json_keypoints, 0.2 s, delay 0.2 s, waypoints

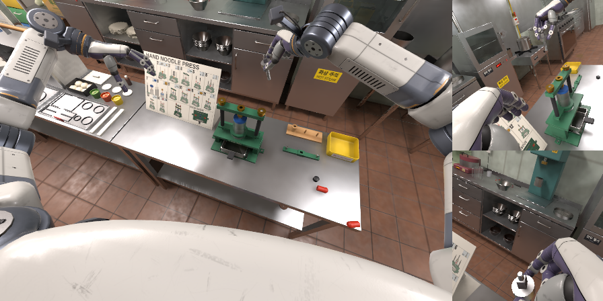R 665 -36 1181, 17 40 -90, 98 0 18, 14, tips 15 28 124, 15 68 125, 6 45 63, -10 43 56, -22 42 51. L 567 375 1143, -15 -42 -90, -59 76 -26, 90, tips 15 6 124, 20 -99 125, 4 -99 125, -12 -99 121, -28 -99 105. Base. Head 9 58. Camera 118 11 1502, 52 8 -85, 16 -99 0
{"right": {"points": [645.1, -83.6, 1289.5, 648.8, -35.9, 1178.1, 682.1, -36.0, 1184.4], "thumb": [14.7, 27.6, 124.1], "index": [14.6, 68.2, 124.9], "middle": [6.4, 44.8, 62.6], "ring": [-10.0, 43.1, 55.8], "little": [-21.7, 41.6, 51.3]}, "left": {"points": [584.1, 425.7, 1250.8, 533.9, 417.1, 1128.9, 599.4, 333.3, 1157.7], "thumb": [14.9, 5.8, 124.4], "index": [20.4, -99.2, 125.2], "middle": [4.2, -99.4, 125.2], "ring": [-12.1, -99.4, 121.4], "little": [-28.2, -99.1, 105.1]}, "base": [0.0, 0.0, 0.000], "head": [0.157, 1.012]}

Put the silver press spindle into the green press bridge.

{"right": {"points": [615.5, -65.6, 1243.1, 623.2, 9.9, 1149.6, 643.8, 6.5, 1150.9], "thumb": [17.1, 49.1, 117.0], "index": [18.1, 47.5, 118.3], "middle": [6.5, 44.8, 62.6], "ring": [-10.3, 42.5, 55.9], "little": [-21.0, 40.7, 52.1]}, "left": {"points": [584.2, 425.4, 1250.9, 533.3, 417.3, 1129.2, 599.8, 333.2, 1157.5], "thumb": [15.0, 6.1, 124.4], "index": [20.5, -100.0, 125.2], "middle": [4.3, -98.8, 125.1], "little": [-27.9, -98.6, 105.1]}, "base": [0.0, 0.1, 0.000], "head": [0.155, 1.011]}
